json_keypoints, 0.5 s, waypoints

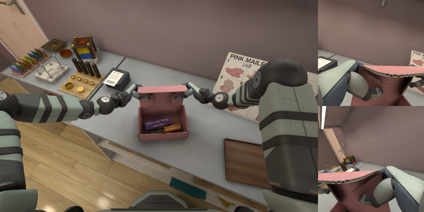R 579 -79 183, 0 91 -42, 100 0 -1, 24, tips 11 12 104, 17 49 106, 3 47 106, -11 49 103. L 570 51 187, 9 -90 -43, -100 -9 -1, 25, tips 12 -13 104, 18 -53 105, 4 -48 106, -10 -50 102. Base. Head 0 54. Camera 128 1 710, 58 0 -81, 0 -100 0
{"right": {"points": [579.5, -188.0, 233.8, 557.1, -79.3, 183.3, 600.8, -79.3, 182.7], "thumb": [11.3, 11.9, 104.1], "index": [17.4, 49.1, 105.7], "middle": [3.2, 47.3, 105.8], "ring": [-10.5, 49.3, 102.7]}, "left": {"points": [559.0, 158.5, 238.3, 547.2, 48.6, 186.7, 591.8, 52.7, 187.2], "thumb": [11.8, -13.2, 104.3], "index": [17.6, -52.6, 105.5], "middle": [3.7, -48.5, 105.5], "ring": [-10.1, -49.7, 102.3]}, "base": [0.0, 0.0, 0.000], "head": [0.000, 0.949]}

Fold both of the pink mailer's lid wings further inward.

{"right": {"points": [583.2, -187.8, 233.5, 574.2, -78.9, 183.0, 594.2, -79.2, 182.8], "thumb": [15.0, 44.1, 95.2], "index": [16.5, 31.8, 97.9], "middle": [4.2, 38.0, 101.1], "ring": [-9.8, 40.3, 100.5]}, "left": {"points": [562.7, 157.8, 237.6, 564.4, 49.0, 186.1, 584.3, 51.0, 186.4], "thumb": [15.1, -44.4, 95.9], "index": [16.6, -31.7, 98.6], "middle": [3.7, -38.9, 101.8], "ring": [-10.2, -40.3, 99.5]}, "base": [0.0, 0.1, 0.000]}
